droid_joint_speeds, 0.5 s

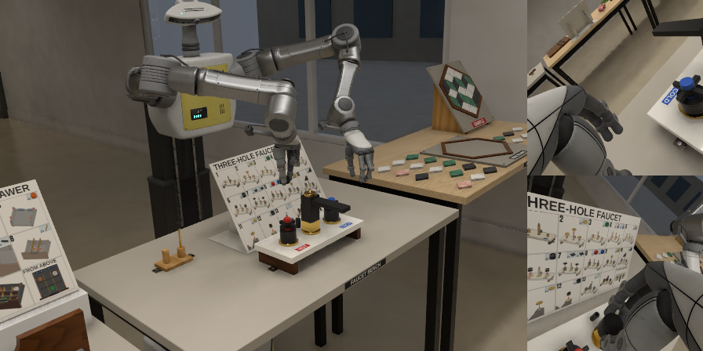R joints 93 46 -92 74 143 -75 -89, 655 -132 256, -1 0 -100, -57 82 1, 20, tips 15 31 133, 26 68 136, 6 66 135, -11 47 60. L joints 95 64 -126 117 25 -34 101, 640 215 172, 0 0 -100, -97 26 0, 46, tips 14 -20 134, 26 -82 136, 7 -82 135, -11 -44 71. Torso joints 806. Base. Camera 1692 -1121 717, -72 63 -30, 67 74 -6

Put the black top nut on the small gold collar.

[-0.06, -0.42, 0.14, -0.27, -0.13, -0.07, -0.01, 0.95, -0.002, 0.000, 0.000, 0.000, 0.000, 0.000, -0.001, 0.002, 0.001, 0.000, 0.000, 0.000, 0.00, 0.00, 0.00, 0.00, 0.00, 0.00, 0.00, 0.55, 0.000, 0.000, 0.000, 0.000, 0.000, 0.000, 0.000, 0.000, 0.000, 0.000, 0.000, 0.000, 0.002, 0.000, 0.000, 0.000]
